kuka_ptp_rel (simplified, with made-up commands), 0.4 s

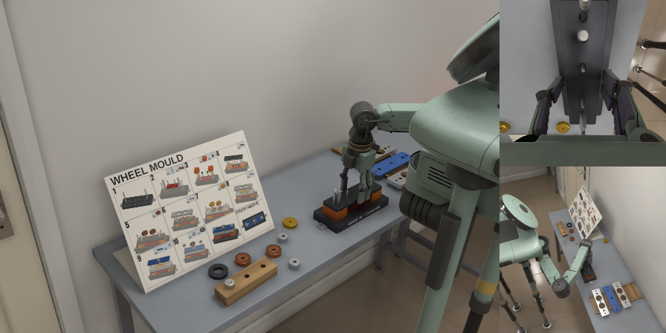R joints 89 101 -78 137 -74 90 139, 525 -102 74, 0 0 -100, -100 0 0, 65. Torso joints 618. Base. Camera -223 896 865, 67 -54 -50, -62 -78 0

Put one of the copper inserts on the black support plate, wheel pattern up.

PTP_REL {A1 -0.67, A2 0.82, A3 2.53, A4 -0.27, A5 2.35, A6 1.08, A7 -0.08}
GRIP(65.8)
